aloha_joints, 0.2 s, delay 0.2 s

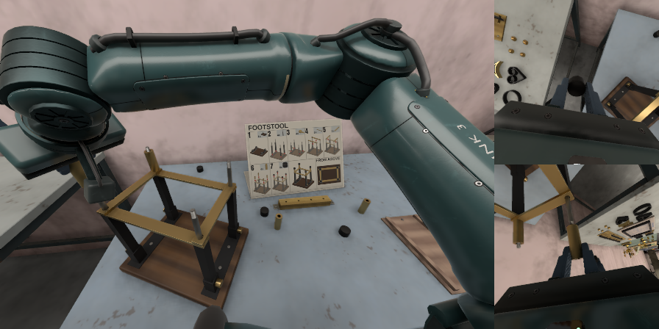R joints 119 -4 -88 93 77 -57 -120, 403 235 344, 49 58 -65, -77 64 0, 21. L joints 112 61 -80 83 81 -105 18, 513 433 357, 34 16 -93, 2 -99 -16, 31. Torso joints 275. Base. Head -10 34. Camera 117 -15 502, 82 -14 -56, -17 -98 0
[1.960, 1.073, -1.396, 1.455, 1.415, -1.837, 0.318, 0.28, 2.070, -0.072, -1.540, 1.620, 1.342, -1.001, -2.094, 0.19, 0.275, 0.000, 0.000, 0.000, -0.175, 0.594]

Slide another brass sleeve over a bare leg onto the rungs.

[1.960, 1.073, -1.396, 1.455, 1.415, -1.838, 0.318, 0.01, 2.030, -0.076, -1.604, 1.672, 1.250, -0.960, -2.010, 0.00, 0.275, 0.000, 0.000, 0.000, -0.173, 0.595]
